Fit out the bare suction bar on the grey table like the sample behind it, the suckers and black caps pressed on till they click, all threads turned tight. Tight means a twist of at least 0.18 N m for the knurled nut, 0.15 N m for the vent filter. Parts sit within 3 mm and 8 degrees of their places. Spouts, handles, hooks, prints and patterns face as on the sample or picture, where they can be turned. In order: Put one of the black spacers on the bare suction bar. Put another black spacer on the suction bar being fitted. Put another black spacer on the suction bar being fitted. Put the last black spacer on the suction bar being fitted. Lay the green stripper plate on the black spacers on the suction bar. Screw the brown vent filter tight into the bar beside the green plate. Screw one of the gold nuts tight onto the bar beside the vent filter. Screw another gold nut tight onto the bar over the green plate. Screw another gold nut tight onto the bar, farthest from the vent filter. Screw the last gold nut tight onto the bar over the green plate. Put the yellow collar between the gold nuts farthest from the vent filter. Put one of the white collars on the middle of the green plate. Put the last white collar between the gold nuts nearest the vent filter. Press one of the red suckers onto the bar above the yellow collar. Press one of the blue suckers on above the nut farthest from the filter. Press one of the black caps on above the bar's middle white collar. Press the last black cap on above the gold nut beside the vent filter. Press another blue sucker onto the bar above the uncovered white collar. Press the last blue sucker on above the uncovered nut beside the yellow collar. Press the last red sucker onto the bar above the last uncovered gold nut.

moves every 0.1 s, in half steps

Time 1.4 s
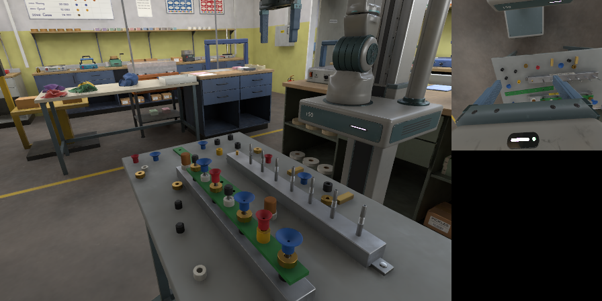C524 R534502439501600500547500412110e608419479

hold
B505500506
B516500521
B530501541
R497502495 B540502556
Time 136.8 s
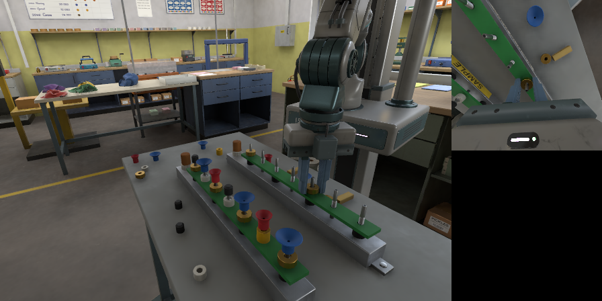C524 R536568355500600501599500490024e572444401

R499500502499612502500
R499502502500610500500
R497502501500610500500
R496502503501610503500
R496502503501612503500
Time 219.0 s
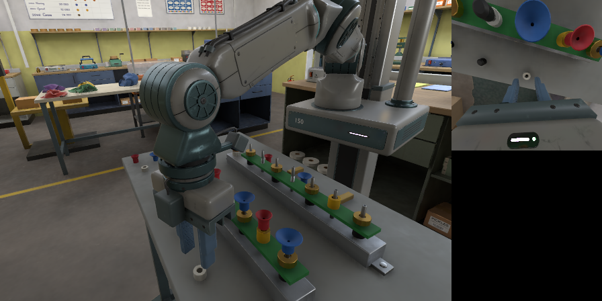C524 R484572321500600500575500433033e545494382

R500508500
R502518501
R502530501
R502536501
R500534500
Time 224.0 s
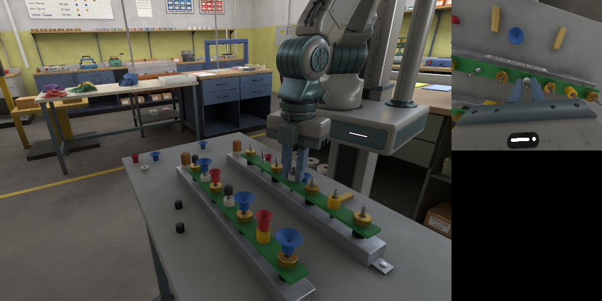C524 R530567366500600499574499432019e579444400

R500512500
R500506500
hold
hold
R500502500500500500511
hold
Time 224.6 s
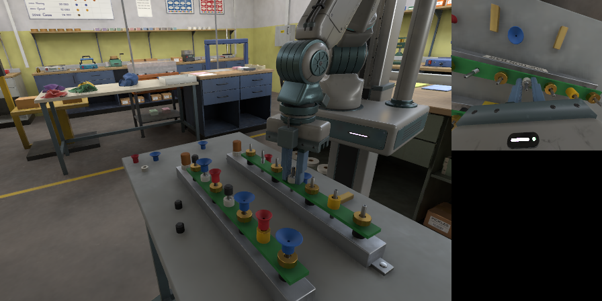C524 R530569366500600499574499432019e578444399

hold
hold
R499490502
R499474502
R490454506500502500500
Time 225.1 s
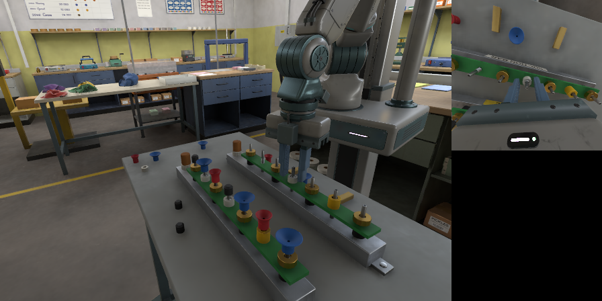C524 R530566366500600499574499432030e579443400

R471442512500504500500
R441450528501510498503
R406472544501516498500e461502507
R383492557500518500500
R372500560500518500500
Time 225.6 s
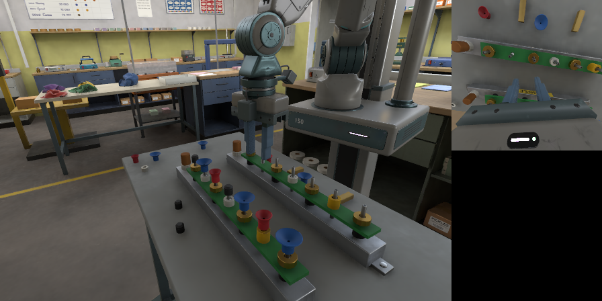C524 R513557374501600499567499426033e572442404

R371502562500520500500
R371502562502520501500
R371502562502520501500e421538500
R371500562500520500500e419544503
R371500562499520502500e415546508
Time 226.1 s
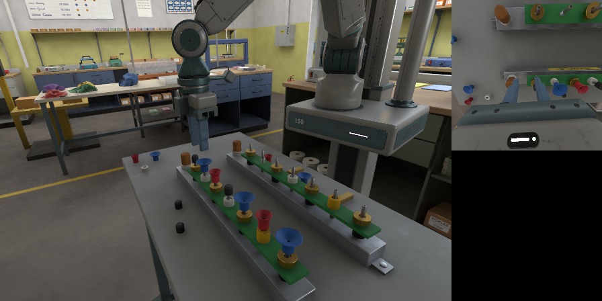C524 R477557392501600500551499414033e551450404

R371500562499520502500e413550516
R371508562499520502500
R371522562500522500500
R379544557500520500500
R396566550499516502500
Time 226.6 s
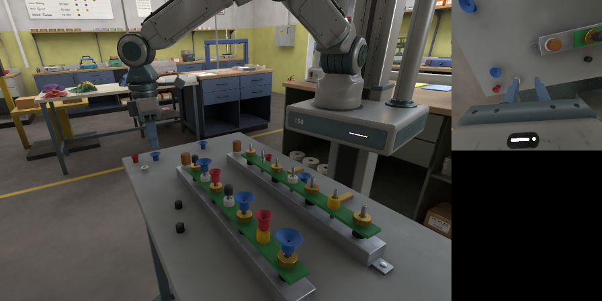C524 R445563407501600500535499406033e527467410

R425568536499512502500
R459550519
R484526505
R496510500
hold
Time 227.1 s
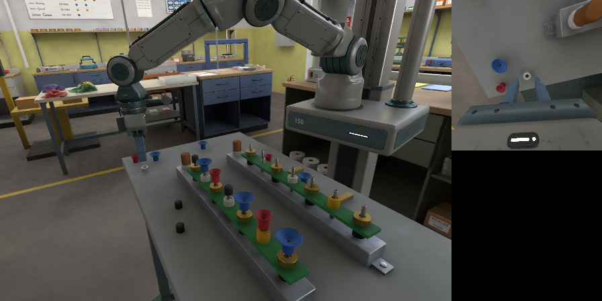C524 R437572411500600500532499405033e517479414

R500500500500502500500
hold
hold
R501508498
R501518498
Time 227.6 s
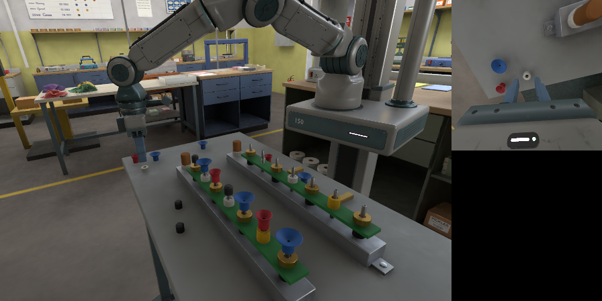C524 R437573411500600500531499405033e517479414

R501530498
R500534500
R500534500e500520491
R501528498
R503518499
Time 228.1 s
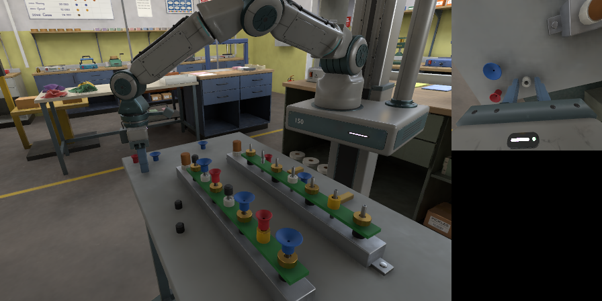C524 R437581411501600500531499405033e516484413

R500506500
hold
R500500500502500501482
hold
hold
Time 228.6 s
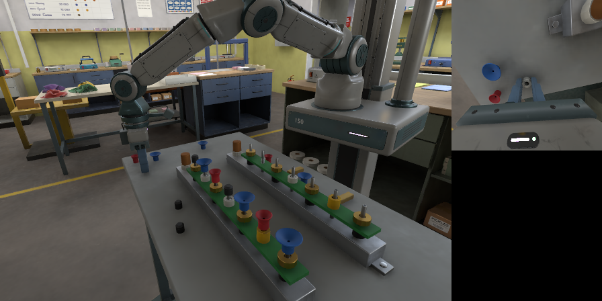C524 R437581411500600500531500405019e516484412

hold
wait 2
R511486497
R524464492
R558428483499498502500
R592402475
